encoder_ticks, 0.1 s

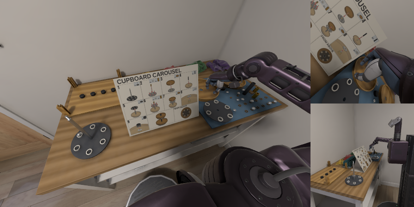R joints 89 110 -80 116 90 -61 -2, 346 -461 188, 2 -10 -99, 99 11 0, 15, tips 13 20 105, 13 59 106, 6 36 62, -8 34 55, -18 33 50. Torso joints 650. Base. Head -26 49. Camera 119 -38 529, 59 -29 -75, -45 -90 0
3057,3303,1143,3364,3067,1356,2027,15,13,20,105,13,59,106,6,36,62,-8,34,55,-18,33,50,650,0,0,2048,1747,2601

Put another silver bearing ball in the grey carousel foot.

3030,3317,1116,3289,3014,1400,2032,15,13,20,105,13,60,106,6,36,62,-8,34,56,-17,33,49,650,0,0,2048,1747,2601
